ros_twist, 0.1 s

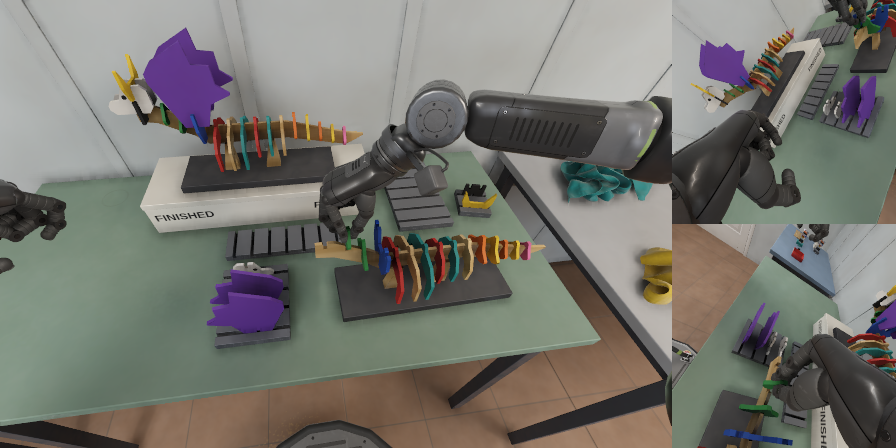R 397 -72 1013, -8 1 -100, 18 98 -1, 0, tips 15 37 125, 24 50 126, 6 54 125, -10 43 56, -22 41 51. L 355 329 1086, 0 0 -100, -82 57 0, 22, tips 17 -21 106, 17 -72 108, 6 -44 74, -10 -40 66, -21 -39 59. Base. Head -8 47. Camera 83 -10 1400, 65 -9 -75, -14 -99 0

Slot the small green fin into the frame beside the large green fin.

right_twist: {linear: {x: 0.003, y: -0.002, z: -0.025}, angular: {x: 0.00, y: 0.00, z: 0.00}}
right_gripper: {position: 0.000}
right_thumb: {thumb_x: 0.000, thumb_y: 0.000, thumb_z: 0.000}
right_index: {index_x: 0.000, index_y: 0.000, index_z: 0.000}
right_middle: {middle_x: 0.000, middle_y: 0.000, middle_z: 0.000}
right_ring: {ring_x: 0.000, ring_y: 0.000, ring_z: 0.000}
right_little: {little_x: 0.000, little_y: 0.000, little_z: 0.000}
left_twist: {linear: {x: 0.000, y: 0.000, z: 0.000}, angular: {x: 0.00, y: 0.00, z: 0.00}}
left_gripper: {position: 0.022}
left_thumb: {thumb_x: 0.000, thumb_y: 0.000, thumb_z: 0.000}
left_index: {index_x: 0.000, index_y: 0.000, index_z: 0.000}
left_middle: {middle_x: 0.000, middle_y: 0.000, middle_z: 0.000}
left_ring: {ring_x: 0.000, ring_y: 0.000, ring_z: 0.000}
left_little: {little_x: 0.000, little_y: 0.000, little_z: 0.000}
cmd_vel: {linear: {x: 0.000, y: 0.000}, angular: {z: 0.00}}
head: {pan: 0.00, tilt: 0.00}
